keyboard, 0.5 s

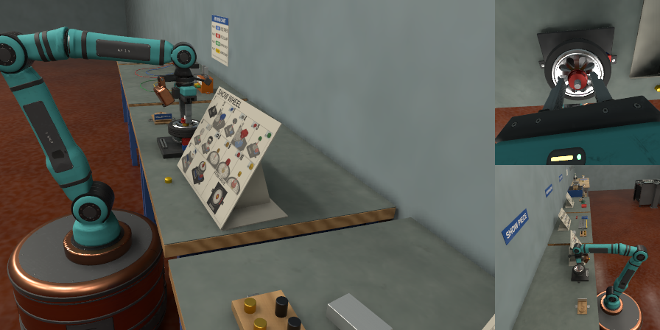R -212 416 1371, 0 100 0, 48 0 -88, 47. Base. Camera 535, 2 40 92, 100 -4 0

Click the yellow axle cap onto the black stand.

> r45 s29 q6
